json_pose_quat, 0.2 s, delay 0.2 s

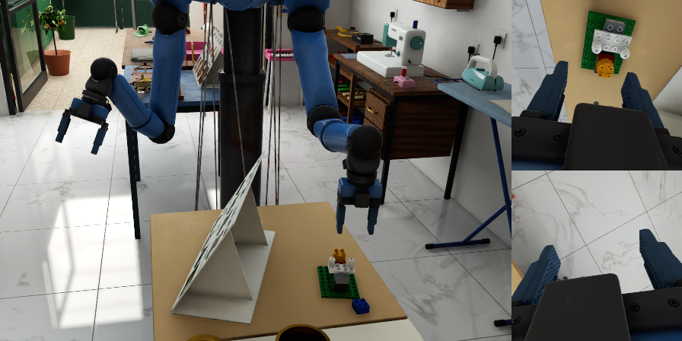R 428 -417 270, 47 -27 -84, -7 -96 27, 94. L 658 348 183, 0 0 -100, 5 -100 0, 64. Base. Camera 1767 166 825, -91 -5 -41, -7 100 2
{"right": {"position": [0.428, -0.417, 0.270], "rotation": [0.140, 0.960, 0.002, 0.244], "gripper": 0.094}, "left": {"position": [0.658, 0.348, 0.183], "rotation": [0.001, 1.000, 0.025, -0.001], "gripper": 0.064}, "base": [0.000, 0.000, 0.000]}

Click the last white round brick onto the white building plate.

{"left": {"position": [0.658, 0.349, 0.197], "gripper": 0.094}}
